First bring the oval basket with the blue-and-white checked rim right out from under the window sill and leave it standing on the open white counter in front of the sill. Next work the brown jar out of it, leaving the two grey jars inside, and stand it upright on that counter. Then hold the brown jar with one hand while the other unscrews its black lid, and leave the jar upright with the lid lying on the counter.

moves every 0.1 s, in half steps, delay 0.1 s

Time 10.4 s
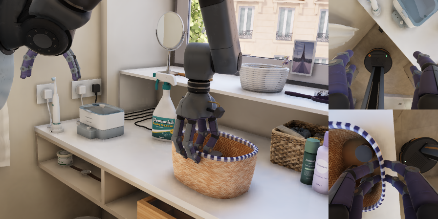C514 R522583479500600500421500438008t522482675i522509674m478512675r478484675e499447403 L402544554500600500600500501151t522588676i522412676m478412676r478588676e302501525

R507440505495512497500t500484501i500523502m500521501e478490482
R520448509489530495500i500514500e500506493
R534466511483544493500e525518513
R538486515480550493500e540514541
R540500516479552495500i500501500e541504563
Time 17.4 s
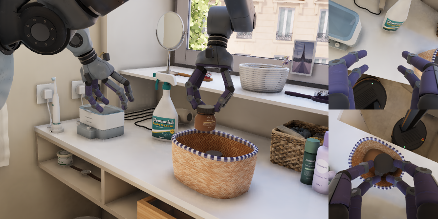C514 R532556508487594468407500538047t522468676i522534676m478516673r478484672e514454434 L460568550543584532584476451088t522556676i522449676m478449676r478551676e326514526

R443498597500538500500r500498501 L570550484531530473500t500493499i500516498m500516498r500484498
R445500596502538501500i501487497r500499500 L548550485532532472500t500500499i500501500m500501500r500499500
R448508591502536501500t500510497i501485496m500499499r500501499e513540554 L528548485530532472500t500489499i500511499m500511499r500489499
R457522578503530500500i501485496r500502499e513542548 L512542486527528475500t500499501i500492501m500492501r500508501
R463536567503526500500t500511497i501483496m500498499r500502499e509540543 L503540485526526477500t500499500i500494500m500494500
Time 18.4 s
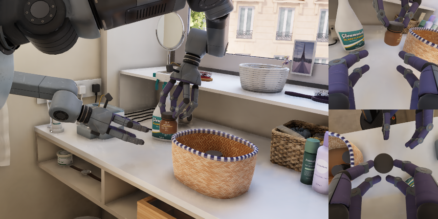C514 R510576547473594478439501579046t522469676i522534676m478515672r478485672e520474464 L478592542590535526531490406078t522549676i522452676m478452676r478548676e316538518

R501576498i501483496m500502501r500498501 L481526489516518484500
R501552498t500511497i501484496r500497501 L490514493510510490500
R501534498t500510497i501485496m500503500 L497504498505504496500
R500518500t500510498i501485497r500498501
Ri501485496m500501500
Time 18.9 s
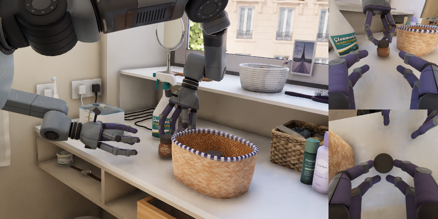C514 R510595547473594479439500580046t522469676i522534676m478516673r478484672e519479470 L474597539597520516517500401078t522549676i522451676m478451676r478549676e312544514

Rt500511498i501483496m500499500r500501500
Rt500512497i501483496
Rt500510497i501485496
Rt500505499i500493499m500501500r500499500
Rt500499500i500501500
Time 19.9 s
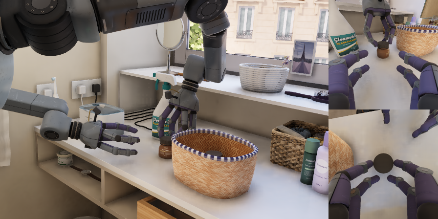C514 R510596548473594479439500580053t522465677i522538677m478520673r478480673e519479470 L474597539596521516517500401078t522549676i522451676m478451676r478549676e313543515

Ri500499499m500513502r500487502
Rm500508501r500492501
Rm500504501
R497498498502504497500m500503501
R493496495507508490500
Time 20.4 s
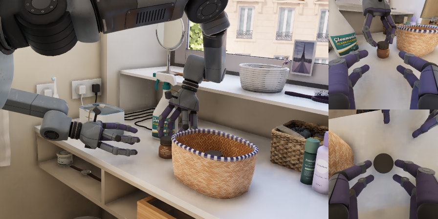C514 R510596548473594479439500580058t522462676i522539676m478536675r478463675e519479470 L474597539596521516517500401078t522549676i522451676m478451676r478549676e313543515

R488494489510510483500
R484492488513512478500e496456470
R484490488515514476500e487440481
R484488488515516476500e482438484
R485492490512514479500
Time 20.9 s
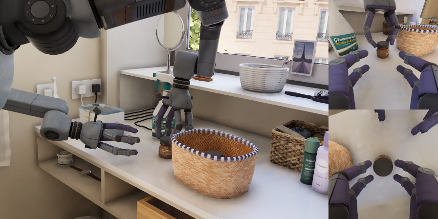C514 R507594546488599492448501586058t522462676i522539676m478538676r478463675e519471463 L475597539596521516517500401078t522549676i522451676m478451676r478549676e313543515

R490494490509510484500
R495496494504506491500 L500500500
R498498499502502497500
hold
hold
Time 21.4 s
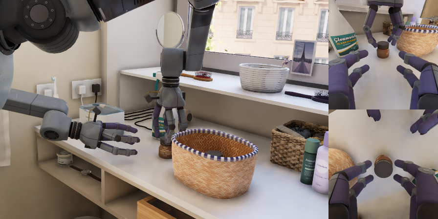C514 R505593544500600500456500590058t522462676i522539676m478538676r478463675e515461462 L474597539596521516517500401078t522549676i522451676m478451676r478549676e313543515

hold
hold
Rt500508500i500492500m500491500r500508500
Rt500512500i500489500m500488500r500511500
Rt500512500i500488500m500488500r500511500
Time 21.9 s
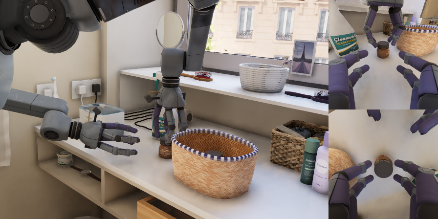C514 R505593544500600500456500590057t522462676i522539676m478538676r478463675e515461461 L474597539596521516517500401078t522549676i522451676m478451676r478549676e312543515

Rt500512500i500489500m500488500r500511500
Rt500511500i500489500m500489500r500511500
Rt500504499i500494499m500494498r500504499
Rt500512494i500482493m500482492r500515494
Rt500520490i500470486m500470485r500526487
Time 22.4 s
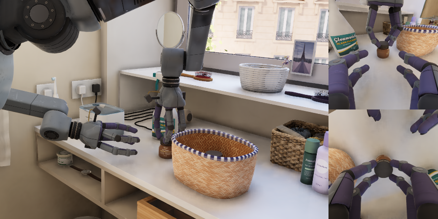C514 R505593544500600500456500590032t522475677i522527677m478525677r478477676e515461461 L474597539596521516517500401078t522549676i522451676m478451676r478549676e312543515

Rt500517492i500477490m500477490r500520491
Rt499516494m500479492
Rt499512496i500481493r500518493
Ri500480492m500480492r500519492
Rt499511496i500479492m500479491r500521492
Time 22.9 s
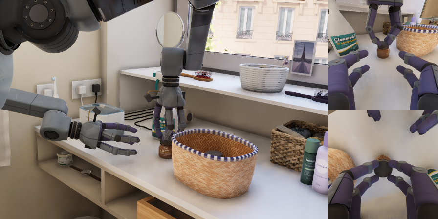C514 R505592544500600500456500590022t523481673i522522674m478520674r478479674e515461461 L474597539596521516517500401078t522549676i522451676m478451676r478549676e312543515

R501498498t499512496i500478491m500478491r500522491 L508500503t500497500i500504500m500504500r500496499
R501484498t499513495i500477490m500477490r500523490 L519500504t500490499i500514498m500514498r500486498
R500468500t499512495i500478491m500478491r500522491 L533502506t500496500i500505500m500505500r500495500e539490508
R499454502t499509496i500483493m500483493r500518493 L543502506t500500501i500499500m500499500r500501500e552488510
R500452500t499510496i500481493m500481492r500519492 L550502509i500494501m500494501r500506501e559488507
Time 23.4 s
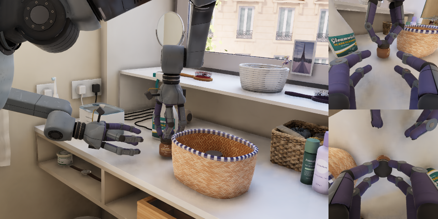C514 R506590544500600500456500590021t523481674i522522674m478520674r478478674e515459460 L477597539597521516516500401065t522543675i522459675m478459675r478541675e317543516

R498462499t499513495i500478491m500478491r500522491 L553504508t500502500
R498476499t499515494i500475490m500475489r500526489 L556502510
Rt499516493i500474488m500474488r500527488 L556504510
L551504507
L543502506
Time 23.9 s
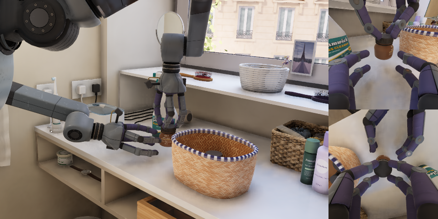C514 R505581544500600500456500590021t523481674i522522674m478519674r478478674e513455456 L494598542597520516516500401072t522545676i522455676m478455676r478545676e335539516

L533500506
L524500505
L516500502
hold
hold
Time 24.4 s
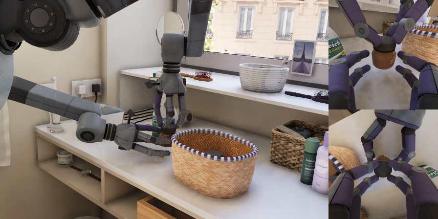C514 R505581544500600500456500590021t523481674i522522674m478519674r478478674e513455457 L502599544597521516516500401072t522545676i522455676m478455676r478545676e345537515

hold
hold
R500498500 L500500500t500496500i500504500m500504500r500496500
Lt500488500i500512500m500512500r500488500
Lt500488500r500488500
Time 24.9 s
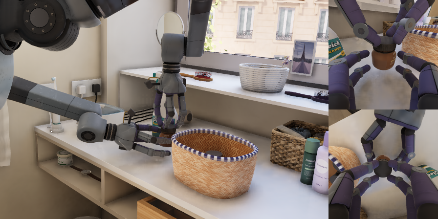C514 R505581544500600500456500590021t523481674i522522674m478519674r478478674e513455457 L503599544596521516517500401072t522545676i522455676m478455676r478545676e346537515

Lt500488500i500512500m500512500r500488500
Lt500496499i500506499m500504499r500495499
Lt500488497i500519495m500514496r500485496
Lt500479493i500531490m500525491r500475491
Lt500475492i500534488m500527490r500474490
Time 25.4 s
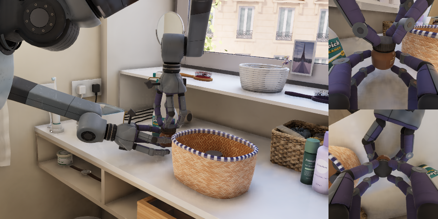C514 R505581544500600500456500590021t523481674i522522674m478519674r478478674e513455457 L503599544596521516517500401056t522538676i522463676m478470675r478529675e346537515

Lt500472491i500538487m500521492r500479491
Lm500510497r500490497
Lm500505499r500495499
hold
hold
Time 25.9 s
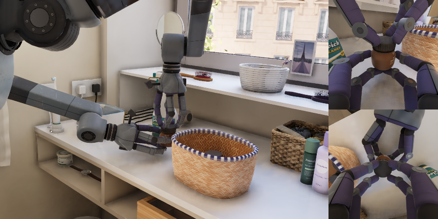C514 R505581544500600500455500590021t523481674i522522674m478519674r478478674e513455456 L503599544597521516516500401054t522536676i522463676m478492668r478507668e346537515

R500498500500474500500
R500498500500446500500
R498498499500436500500
R498498499500432500500 Lt500471491i500534490r500494498
R500498500501418498500
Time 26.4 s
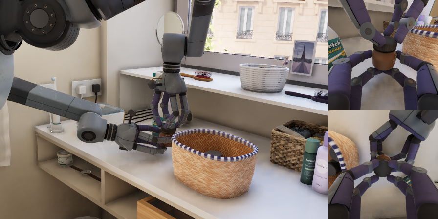C514 R505581544499600500430499571021t525481674i522522674m478518674r478478674e515458455 L503599544596521518518501402053t522538676i522466674m478492668r478508668e345538514

R500498500501402498500
R500498500498396499500
R500498500498396499500
R501498498501398498500
R501498498501398498500
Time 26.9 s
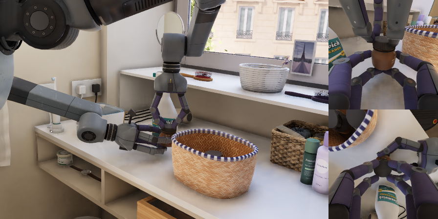C514 R505581544500600500400500491021t525481674i522522674m478518674r478479674e519466451 L503599544596521517517500401053t522537676i522464675m478492668r478507669e346538514

R500498500500398500500
R500498500500398500500 Li500536488
R500498500501398498500
R501498498500398497500
R501498498500400497500
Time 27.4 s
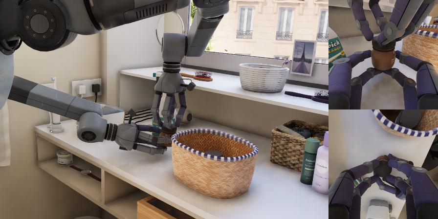C514 R505581544499600500452500412021t525481674i522522674m478518674r478479674e522472448 L503599544596521517517500401053t522536676i522464676m478492668r478507669e346537515

R500498500500402500500
R500496500498402499500
R500498500500404497500
R502498501501404498500
R500498500500404500500
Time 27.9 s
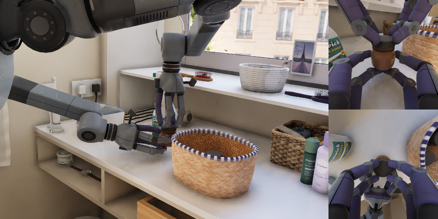C514 R505581544500600500544500410021t525482674i522522674m478518674r478479674e523477447 L503599544596521517517500401053t523536676i522463676m478492668r478507669e346537515

R500498500500404500500
R500498500500402500500
R499498502500402500500
R499498502500404500500
R498498499500404500500
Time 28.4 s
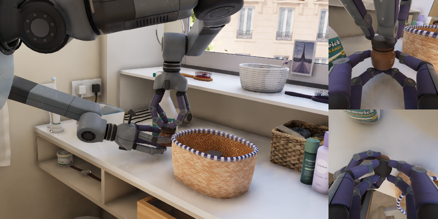C514 R506580544500600500596500473021t525482673i522522674m478518674r478479674e524479446 L503599544596521516517500401053t523535676i522463676m478492668r478507669e346537515

R498498499498404499500
R498498499498402499500
R497498500500402500500
R498498499500404500500 L500498500
R498500499498404499500
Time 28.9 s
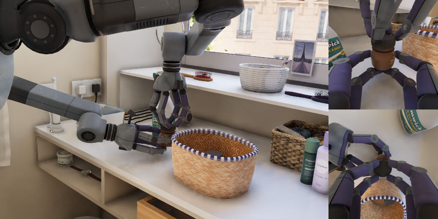C514 R506580544500600501579499561021t525481673i522522674m478518674r478479675e525481445 L503599544596521516517499401053t523535676i522463676m478492668r478507669e346537515

R498498499497416500500
R500494500499452502500
R500492500500486500500
R498494499
Li501538487
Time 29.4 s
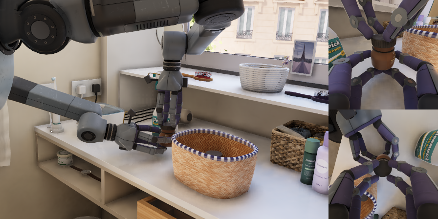C514 R506579544500600500523500597021t525482673i522522674m478518674r478479675e525482445 L503599544596521516517500401053t522535676i522463676m478492668r478507669e346537515

hold
hold
Rt497514494i500475489m500477489r500526488
R498498499t497506497i500485494m500488494r500515494
R498496499t498492501i500503499m500506500r500497499
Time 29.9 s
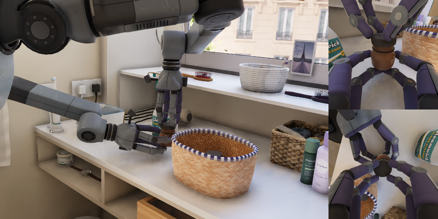C514 R505579544500600500524500597021t525481673i522522674m478518674r478479675e525482445 L503599544596521516517500401053t522535676i522463676m478492668r478507669e346537515

R500496500500506500500t498484502i500512501m500516502r500487501
R500498500500542500500t499483503i500514502m500519503r500485502
R500498500500580500500t499489502i500512502m500514502r500488502
R498498499500596500500t499497501i500505501m500505501r500496501
R498498499500598500500i500501500
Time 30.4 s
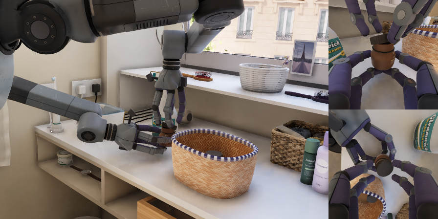C514 R505578544500600500553500585050t523465676i522534676m478534676r478466676e525481445 L503599544596521516517500401053t522535676i522463676m478492668r478507669e346537515

R498500499500598500500t500501500m500499500
R500500500500600500500e497484505
R500500500500600500500
R500498500500598500500
R498498499500598500500
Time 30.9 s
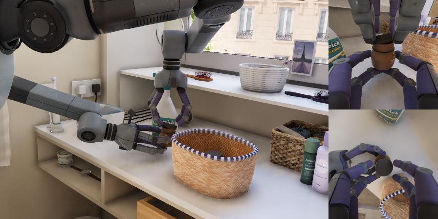C514 R506578544500600500599500515051t522465676i522535676m478535676r478465676e524478446 L503599544596521516517500401053t522535676i522463676m478492668r478507669e346537515

R498500499500598500500
R498504499500592500500
R498506499501556498500
R497510500501518498500
R497512500500502500500
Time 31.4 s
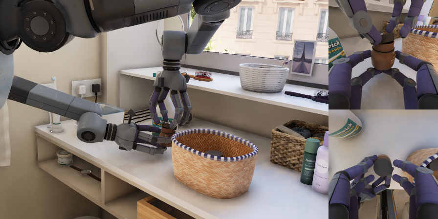C514 R505579544500600500574500433050t522465676i522535676m478535676r478465676e523476446 L503599544596521516517500401053t522535676i522463676m478492668r478507669e346537515

R498510499
Li501538487
Li501538487
Li501538487
Li501538487
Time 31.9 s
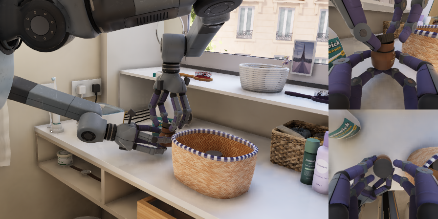C514 R505581544500600500572500431050t522465676i522535676m478535676r478465676e524477447 L503599544596521516517500401053t522535676i522463676m478492668r478507669e346537515

R500500500499500502500 Li501538487
R504500505492500504500 Li501538487
R504500508485500507500 Li501538487
R501502508485498507500 Li501538487
R503502507488500506500 Li501538487
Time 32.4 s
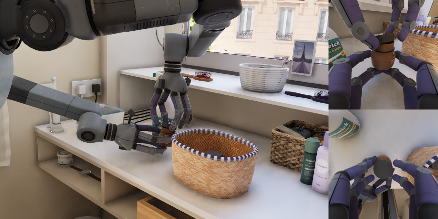C514 R505581545498600496572499431050t522465676i522535676m478535676r478465676e525484449 L503599544596521516517500401053t522535676i522463676m478492668r478507669e346537515

R507500500491502506500e504544505 Li501538487
R511498495492502504500e498496513 Li501538487
R504496501490500503500e493464527 Li501538487
R497500505488500506500 Li501538487
R497502508486500510500 Li501538487
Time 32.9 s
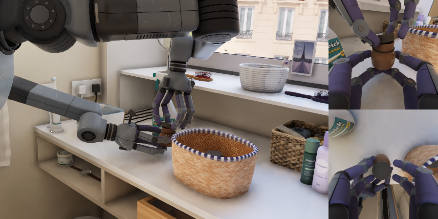C514 R507581545491598484572495431050t522465676i522535676m478535676r478465676e525490453 L503599544596521516517500401053t522535676i522463676m478492668r478507669e346537515

R499502504487500508500 Li501538487
Li501538487
Li502538487
Li502538487
R500498500500500500500 Li502538487
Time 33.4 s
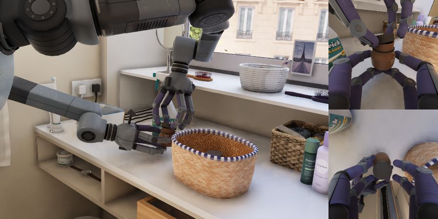C514 R507582546486596476573493432050t522465676i522535676m478535676r478465676e523483461 L503599544596521516517500401053t522535676i522463676m478492668r478507669e346537515

Li502538487
Li502538487
Li502538487
Rt500505500i500496500m500495500r500505500 Li502538487
Rt500513500i500488500m500488500r500513500 Li502538487
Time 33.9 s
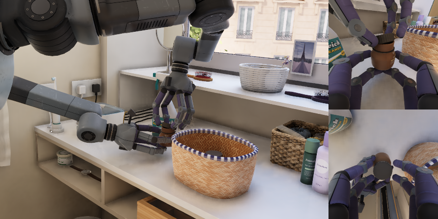C514 R507582546486596476573493432050t522465676i522535676m478535676r478465676e522483462 L503599544596521516517500401053t522535676i522463676m478492668r478507669e346537515

Rt500513500m500488500 Li502538487
Rt500513500i500488500m500487500r500513500 Li502538487
Rt500503498i500497499m500496498r500504498 Li502538487
Rt500507496i500489496m500487495r500512495 Li502538487
Rt500510495i500485494m500482493r500516493 Li502538487
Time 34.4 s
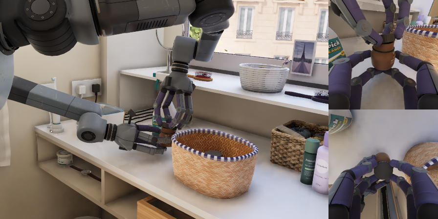C514 R507581546486596476573493431030t522477677i522526677m478526678r478475677e522483462 L503599544596521516517500401053t522535676i522463676m478492668r478507669e346537515

Rm500483494 Li502538487
Li502538487
Ri500487496 Li502538487
Li502538487
Li502538487
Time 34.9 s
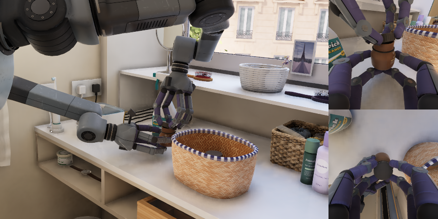C514 R507581546486596476573493431028t523477675i522525675m478525676r478475676e522483462 L503599544596521516517500401053t522535676i522463676m478492668r478507669e346537515

Li502538487
R500496500 Li502538487
R500486503 Li502538487
R505476506501502498500 Li502538487
R526472516506510495500 Li502538487
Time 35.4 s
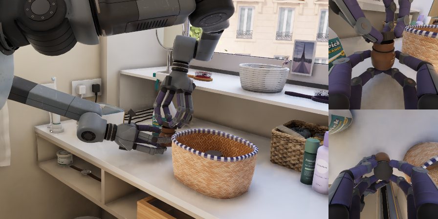C514 R507581546486596476573493431028t523477675i522525675m478525676r478475676e522482461 L503599544596521516517500401053t522535676i522463676m478492668r478507669e346537515

R547478524513522489500 Li502538487
R562492530519532484500 Li502538487
R570512530523536482500t499511496i500485495m500482494r500517494 Li502538487
R553546523519528484500t499512496i500483494m500480493r500520493 Li502538487
R530576514514520488500t499514495i500481493m500478492r500522492 Li502538487
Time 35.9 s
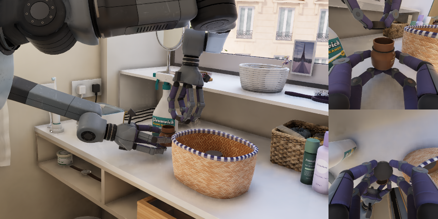C514 R521577553493599492555497416028t523477675i522525675m478525676r478475676e524486456 L503599544596521516517500401053t522535676i522463676m478492668r478507669e346537515

R511592505509514491500 Li502538487
R502592501506508495500 Li502538487
R498580499 Li502538487
R498562499 Li502538487
R498544499 Li502538487
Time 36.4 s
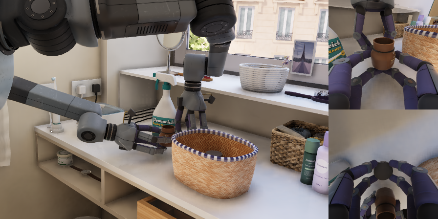C514 R525600555500600499544500410027t523478675i522524675m478525676r478476676e524487460 L503599544596521516517500401053t522535676i522463676m478492668r478507669e346537515

R497528500 Li502538487
R497514500t499511497i500484495m500481494r500518494 Li502538487
Rt499508497i500488496m500485495r500515495 Li502538487
Li502538487
Rm501484494 Li502538487
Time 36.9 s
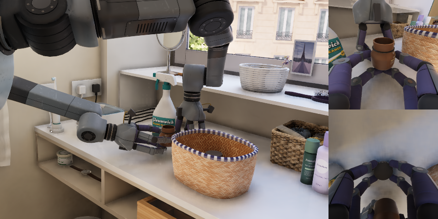C514 R525607555500600500544500410028t522477676i522524675m478525676r478475676e523487464 L503599544596521516517500401053t522535676i522463676m478492668r478507669e346537515

Rt500507498i500490497m500488496r500512496 Li502538487
Rt500502499i500497499m500496499r500504499 Li502538487
Rt500499500i500501500m500501500r500499500 Li502538487
Rt500498500i500502500m500502500r500498500 Li502538487
Rt500497500i500503500m500503500r500497500 Li502538487
